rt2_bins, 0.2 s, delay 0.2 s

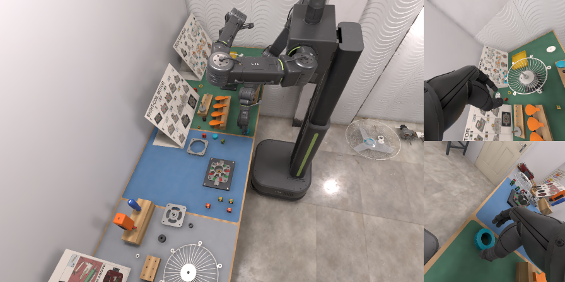R 278 154 37, 0 0 -100, -2 100 0, 62, tips 13 2 104, 20 77 105, 5 77 105, -9 34 56, -18 33 50. L 411 -57 426, 9 2 -100, -55 83 -3, 8, tips 12 -25 104, 13 -55 105, 5 -37 62, -9 -34 55, -18 -33 50. Base. Camera 158 982 1127, 22 -53 -82, -96 -25 -9

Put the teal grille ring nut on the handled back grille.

0 128 127 128 128 128 128 59 128 128 128 128 128 128 128 128 128 128 128 128 128 128 128 128 127 128 128 128 128 229 128 128 128 128 128 128 128 128 128 128 128 128 128 128 128 128 128 128
